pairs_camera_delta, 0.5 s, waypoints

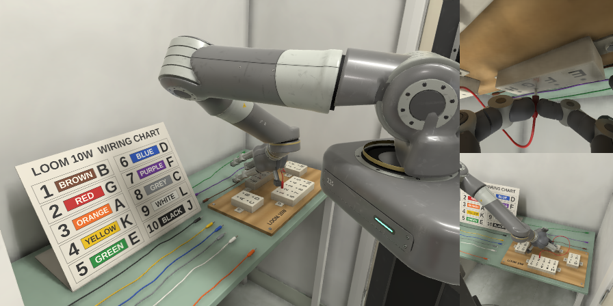R 112 58 1174, -15 35 92, -98 7 -19, 1, tips 0 -14 158, 30 96 176, 0 10 161, -30 96 176. Base. Camera 562, 1 -92 -38

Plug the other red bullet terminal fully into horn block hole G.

position x=-1 y=+8 z=+3 rotation rx=-0.1 ry=+0.0 rz=-0.1 grip=-1 thumb thumb_x=+0 thumb_y=+23 thumb_z=-18 index index_x=+0 index_y=-1 index_z=+0 middle middle_x=+0 middle_y=-36 middle_z=-30 ring ring_x=+0 ring_y=-1 ring_z=+0 | base forward=+0 left=+0 turn_left=+0.0
